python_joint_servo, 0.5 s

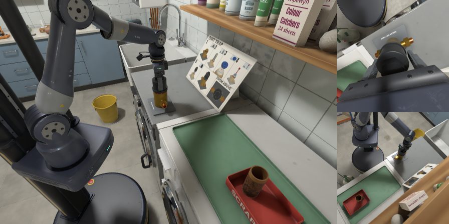R joints -60 38 74 -1 69 -145, 310 433 991, 0 -1 -100, -42 91 -1, 81. Torso joints 504. Base. Camera 583 -300 1448, -23 73 -64, 96 27 -4
arm.servo_j([-1.049, 0.656, 1.290, -0.009, 1.202, -2.527])
arm.gripper.move(0.081)
torso.move(0.504)
base.move(0.000, 0.000, 0.000)

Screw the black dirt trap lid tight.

arm.servo_j([-1.047, 0.656, 1.292, -0.003, 1.195, -2.920])
arm.gripper.move(0.062)
